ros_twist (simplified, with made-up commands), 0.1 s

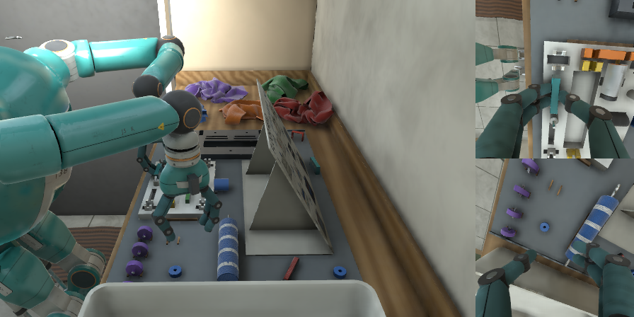R 499 -320 132, 0 -1 -100, 87 50 -1, 56, tips 0 -37 146, 12 36 146, -12 36 147. L 372 46 49, 1 2 -100, 100 1 1, 7, tips 0 13 145, 12 -11 147, -12 -12 146. Base. Camera 584 -901 606, 1 87 -49, 100 -2 0

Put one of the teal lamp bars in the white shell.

right_twist: {linear: {x: 0.000, y: 0.000, z: 0.000}, angular: {x: 0.00, y: 0.00, z: 0.00}}
right_gripper: {position: 0.056}
right_thumb: {thumb_x: 0.000, thumb_y: 0.000, thumb_z: 0.000}
right_index: {index_x: 0.000, index_y: 0.000, index_z: 0.000}
right_middle: {middle_x: 0.000, middle_y: 0.000, middle_z: 0.000}
left_twist: {linear: {x: -0.001, y: 0.001, z: -0.019}, angular: {x: 0.00, y: 0.00, z: 0.00}}
left_gripper: {position: 0.000}
left_thumb: {thumb_x: 0.000, thumb_y: 0.060, thumb_z: 0.020}
left_index: {index_x: 0.000, index_y: -0.050, index_z: 0.020}
left_middle: {middle_x: 0.000, middle_y: -0.040, middle_z: 0.010}
cmd_vel: {linear: {x: 0.000, y: 0.000}, angular: {z: 0.00}}
